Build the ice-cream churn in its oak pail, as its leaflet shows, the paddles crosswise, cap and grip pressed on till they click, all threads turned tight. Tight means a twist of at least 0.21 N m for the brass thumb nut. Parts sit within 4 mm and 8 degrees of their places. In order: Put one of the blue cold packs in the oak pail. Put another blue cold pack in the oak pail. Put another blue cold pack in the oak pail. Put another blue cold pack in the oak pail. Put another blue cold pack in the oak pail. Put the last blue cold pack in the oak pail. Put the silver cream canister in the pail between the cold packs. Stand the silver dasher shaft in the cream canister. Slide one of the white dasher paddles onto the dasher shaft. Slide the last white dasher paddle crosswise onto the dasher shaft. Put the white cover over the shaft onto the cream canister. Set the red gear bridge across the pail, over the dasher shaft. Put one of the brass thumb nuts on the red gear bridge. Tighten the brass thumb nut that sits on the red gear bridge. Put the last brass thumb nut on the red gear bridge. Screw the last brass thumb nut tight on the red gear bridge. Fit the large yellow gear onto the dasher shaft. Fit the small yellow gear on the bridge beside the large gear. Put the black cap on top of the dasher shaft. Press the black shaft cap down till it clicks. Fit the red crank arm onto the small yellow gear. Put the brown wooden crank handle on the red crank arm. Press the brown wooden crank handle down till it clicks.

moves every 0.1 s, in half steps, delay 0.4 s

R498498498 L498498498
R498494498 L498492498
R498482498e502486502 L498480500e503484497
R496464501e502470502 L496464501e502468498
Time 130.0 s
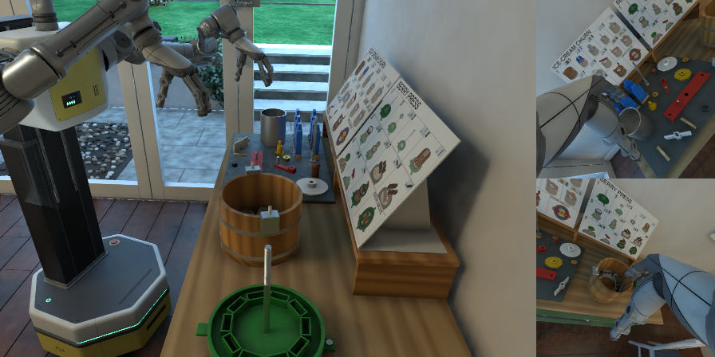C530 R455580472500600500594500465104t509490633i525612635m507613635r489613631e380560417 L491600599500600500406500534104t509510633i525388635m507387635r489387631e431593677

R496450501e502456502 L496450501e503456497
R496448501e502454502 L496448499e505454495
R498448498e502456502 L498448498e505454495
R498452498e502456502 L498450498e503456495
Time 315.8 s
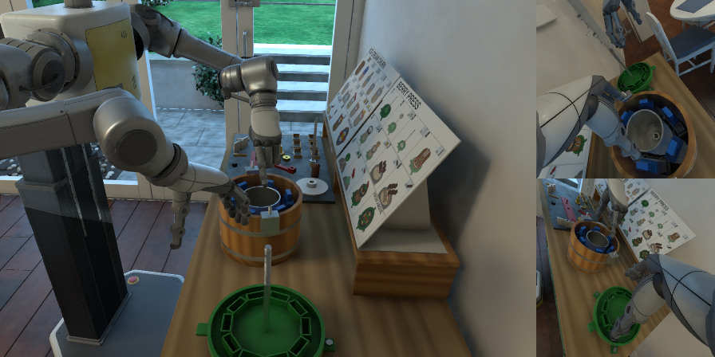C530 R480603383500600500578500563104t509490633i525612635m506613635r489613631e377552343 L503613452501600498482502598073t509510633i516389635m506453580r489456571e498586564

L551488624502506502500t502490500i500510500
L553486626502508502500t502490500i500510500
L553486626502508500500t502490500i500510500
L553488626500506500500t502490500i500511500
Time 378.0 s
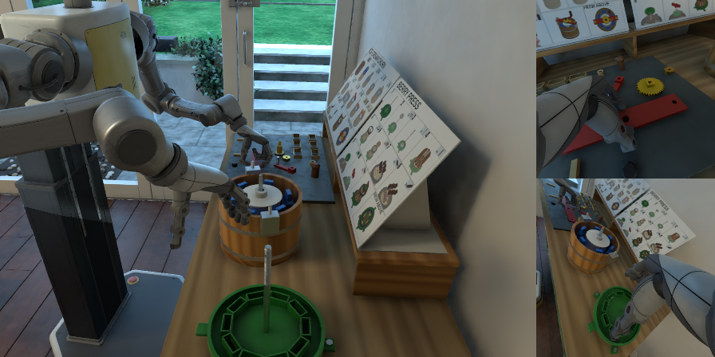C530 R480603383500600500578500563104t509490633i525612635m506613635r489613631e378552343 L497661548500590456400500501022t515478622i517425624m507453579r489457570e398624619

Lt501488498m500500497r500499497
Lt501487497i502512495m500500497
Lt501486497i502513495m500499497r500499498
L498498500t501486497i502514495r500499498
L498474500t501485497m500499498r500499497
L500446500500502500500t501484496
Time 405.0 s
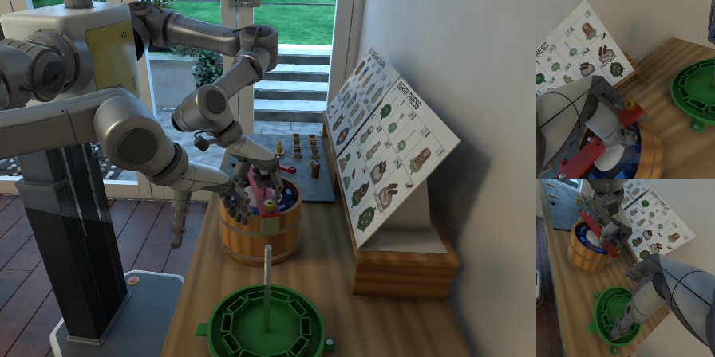C530 R481603383500600500578500563104t509490633i525612635m506613635r489613631e378553343 L503619429501600498400501504036t513485634i514412635m507453580r489456571e499554517

L468498509i502506501
L471498523i501509500
L483500535i499510500
L496500544i497509499e513498527
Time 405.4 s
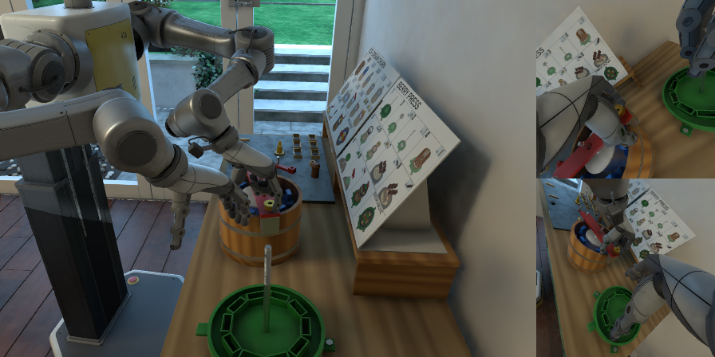C530 R480603382500600500578500563104t509490633i525612635m506613635r489613631e377553343 L501619422501600498400501505038t513485634i515408635m507453580r489456571e496554511

L514500543e513496527
L527500531i498498500e511496524
L534500511i498496500
L532498495i498493501
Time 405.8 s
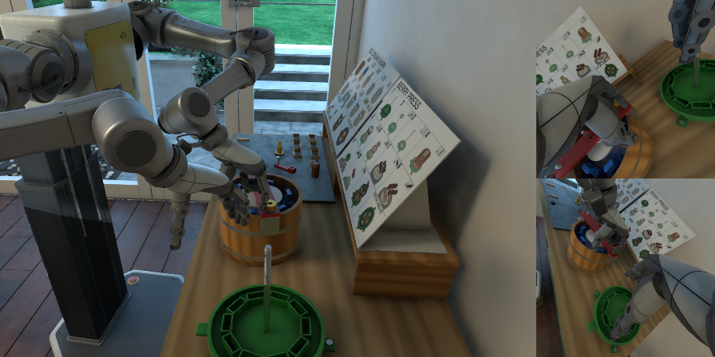C530 R480603382500600500578500563104t509490633i525612635m506613635r489613631e378552343 L495619425502600497400502506034t513485634i519415636m507453580r489456571e497555513

L525498479i499491501
L515496469i500491501
L500496462i501495500
L487496465i502500500
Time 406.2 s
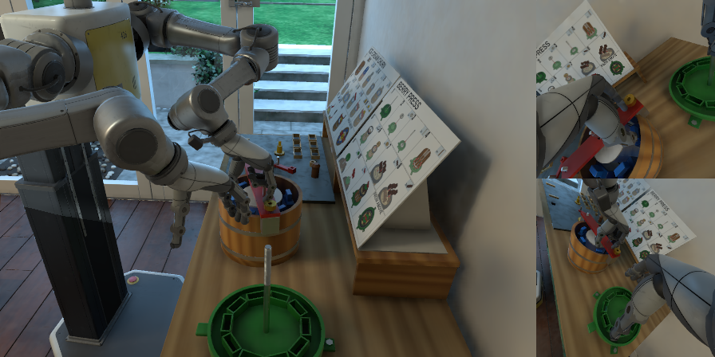C530 R480602383500600500578500563104t509490633i525612635m506613635r489613631e378553343 L500619431502600498400502505031t513485634i516422635m507453580r489456571e499554518

L487496479i503503500
Li502506500
Li501505500
L500498504i501505499
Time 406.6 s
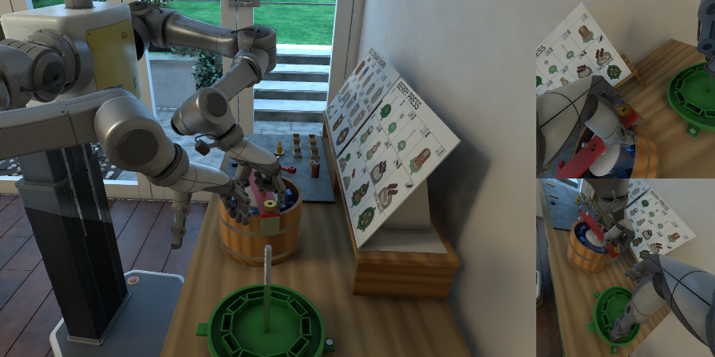C530 R481603383500600500578500563104t509490633i525612635m506613635r489613631e378553343 L503619425501600498400501504038t513485634i514408636m507453580r489456571e497555514

Li500505499
Li500505499
L494498502
L484498499i499505500
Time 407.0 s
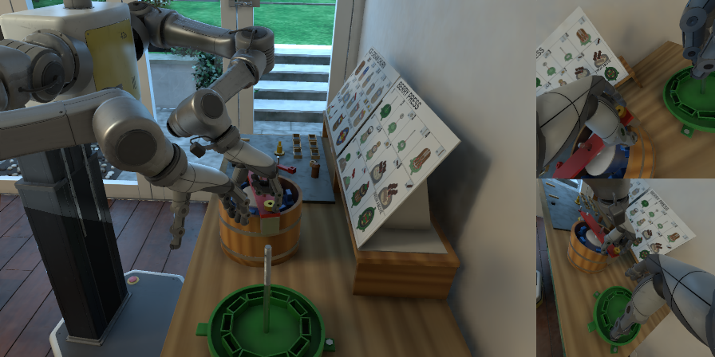C530 R480603383500600500578500563104t509490633i525612635m506613635r489613631e378553343 L502618423501600498400502505037t513485634i517411636m507453580r489456571e496555512

L472498499
L466500509i499506500e496496492
L467500523i499507500e502500504
L481500535e509500520
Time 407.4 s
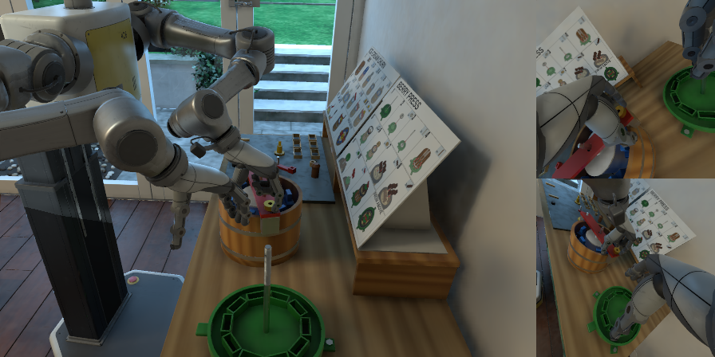C530 R480603383500600500578500563104t509490633i525612635m506613635r489613631e378553343 L501619423501600498400502505036t513485634i517412635m507453580r489456571e496555512

L496500542
L514498539i499499500
L527498527i499496501
L532498509i499495501
